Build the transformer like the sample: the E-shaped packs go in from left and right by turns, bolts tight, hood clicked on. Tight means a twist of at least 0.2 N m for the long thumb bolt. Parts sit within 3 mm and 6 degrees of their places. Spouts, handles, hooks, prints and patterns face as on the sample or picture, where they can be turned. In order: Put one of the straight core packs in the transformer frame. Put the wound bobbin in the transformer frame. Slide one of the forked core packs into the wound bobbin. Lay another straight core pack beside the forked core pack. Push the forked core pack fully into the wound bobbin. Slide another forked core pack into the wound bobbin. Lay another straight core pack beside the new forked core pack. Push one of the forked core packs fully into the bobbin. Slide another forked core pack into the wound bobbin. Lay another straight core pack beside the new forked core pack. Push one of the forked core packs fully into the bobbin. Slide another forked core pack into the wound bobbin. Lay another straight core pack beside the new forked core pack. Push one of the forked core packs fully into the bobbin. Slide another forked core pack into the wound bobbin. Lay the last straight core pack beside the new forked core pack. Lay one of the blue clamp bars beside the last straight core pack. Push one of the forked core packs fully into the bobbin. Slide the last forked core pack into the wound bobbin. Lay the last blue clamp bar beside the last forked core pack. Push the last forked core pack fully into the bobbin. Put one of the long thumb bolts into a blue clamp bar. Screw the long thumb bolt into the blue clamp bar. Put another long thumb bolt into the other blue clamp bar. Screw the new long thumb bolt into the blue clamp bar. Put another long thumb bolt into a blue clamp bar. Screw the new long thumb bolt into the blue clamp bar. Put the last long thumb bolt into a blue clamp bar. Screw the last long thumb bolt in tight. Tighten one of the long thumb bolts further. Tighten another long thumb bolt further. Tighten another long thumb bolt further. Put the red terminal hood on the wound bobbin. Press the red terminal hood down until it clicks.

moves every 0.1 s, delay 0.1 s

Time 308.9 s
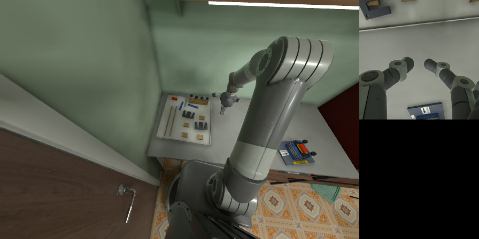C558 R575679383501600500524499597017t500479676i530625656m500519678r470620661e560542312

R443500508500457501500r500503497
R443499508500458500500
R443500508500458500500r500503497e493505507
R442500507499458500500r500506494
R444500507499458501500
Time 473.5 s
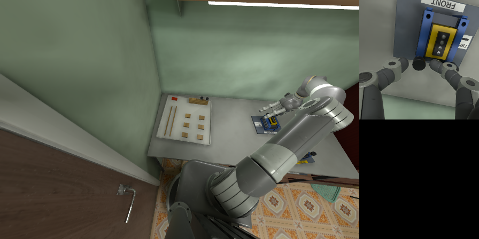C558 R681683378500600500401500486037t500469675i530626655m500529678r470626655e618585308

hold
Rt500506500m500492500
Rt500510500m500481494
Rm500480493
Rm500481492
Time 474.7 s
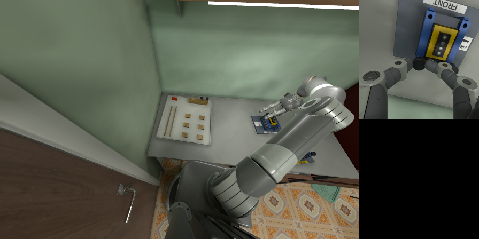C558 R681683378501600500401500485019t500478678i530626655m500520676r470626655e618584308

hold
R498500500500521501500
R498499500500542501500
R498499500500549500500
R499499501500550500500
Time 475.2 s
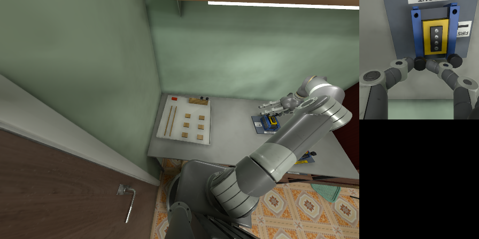C558 R681683378500600500403500526018t500480677i530626655m500521676r470626655e617585309

R499499501500549500500
R499499501500549500500e497499503
R499499501500549500500
R500499501501550500500
R500499501501551500500
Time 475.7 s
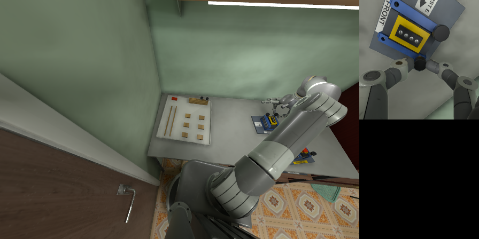C558 R681683378500600499466500594018t500480677i530626655m500521676r470626655e615584312

R501499501500551500500
R501499501500551500500
R501499500500551499500
R501499500500551499500
R501499500500551500500
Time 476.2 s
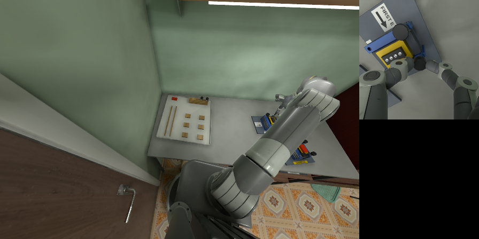C558 R681683378500600500561500579019t500479677i530626655m500521676r470626655e611583315

R501499499500551500500
R502499499500551499500
R501499499500551499500
R501499498500551500500
R501499498500551500500
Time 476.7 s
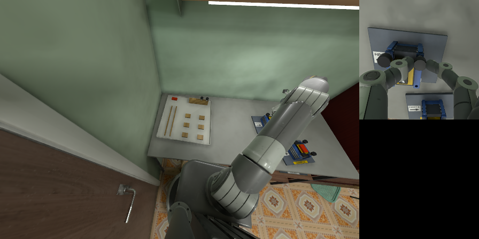C558 R681683378500600500600500492019t500479677i530626655m500521676r470626655e608584320

R501499498499552500500
R501499498499551500500
R500499497499551499500
R500499497499551499500
R500499497500551500500
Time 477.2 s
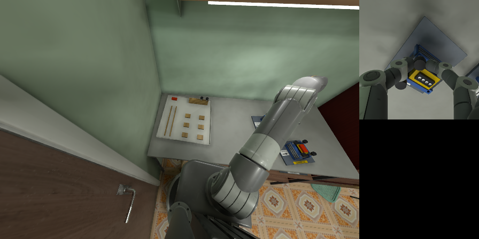C558 R681683379500600500547500412019t500479677i530626655m500521676r470626655e604586324

R499499497500552500500
R499499497499552500500
R499499498499551500500
R499498498500551500500
R498499498500551500500
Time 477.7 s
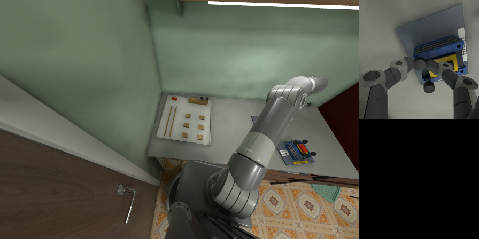C558 R681683378500600500451500413019t500479677i530626655m500521676r470626655e600588328

R498499498499551500500
R498498499499549501500
R499498499500531501500
R498498499500510500500
hold
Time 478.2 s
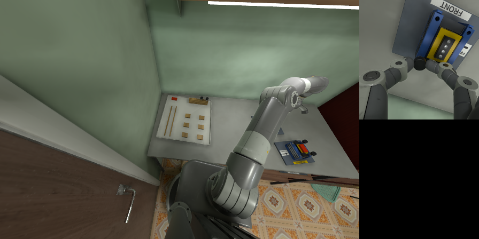C558 R681683378500600500404500472019t500479677i530626655m500521676r470626655e597592332

R499498500500500500500
hold
Rt500490500m500500499
Rt500481498m500512499
Rm500510498
Rt500484498m500512499
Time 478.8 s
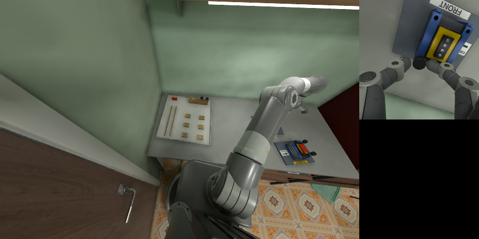C558 R681682378500600500404500472033t500469676i530626655m500526675r470626655e597592332

Rt500498500m500503502
R500501499t500505500m500499503
Rt500508501m500496503
hold
Rt500504500
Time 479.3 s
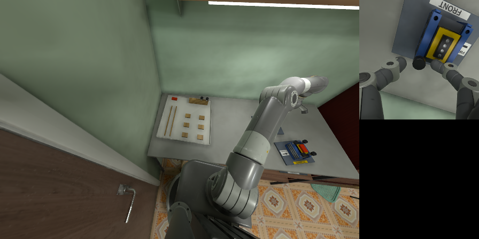C558 R681683378500600500404500472041t500466676i530626655m500530677r470626655e597592332

hold
hold
R500491500t500502500i500498502m500498501r500499502
R499483500t500505499i500497503m500494499r500497503
R497481501500499500500t500502500i500499502m500498500r500498502
R493486502500497500500t500506499i500497502m500492498r500497502
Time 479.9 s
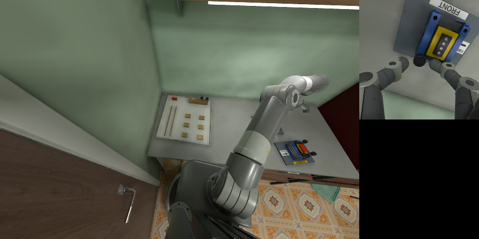C558 R681679378500600500404500472034t500470676i530625656m500527678r470626656e596590332

R481492507500493500500t500499501i500500499m500502501r500503497
R467497511500488501500t500499500m500502501
R452499517499482501500i500503497r500505496
R443500520499478500500i500503497r500505496e463474506
R439500521499477500500r500503497
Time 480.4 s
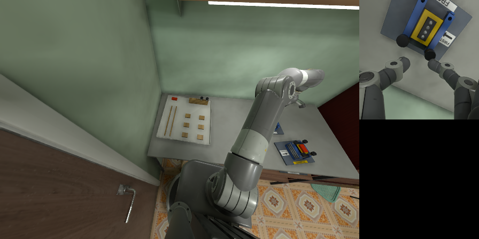C558 R667675383500600500411500455031t500471676i530620661m500526678r470622659e585581334

R438499520499477501500i500503497
R439499520499477501500i500503497
R439500522499476501500i500503497r500503497
R439500521499476501500i500503497
R439500521499477501500i500504496
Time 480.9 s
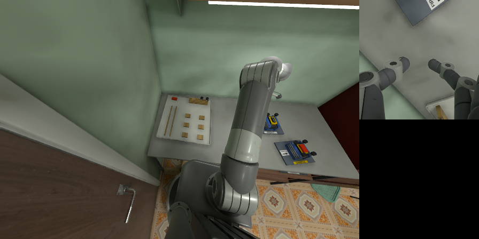C558 R633675395500600499440499420032t500471676i530617664m500527678r470622660e565568335

R440499521499477501500
R439500521499477500500i500506495
R439500521500477500500
R439500521500477501500
R439500521499477501500i500505496
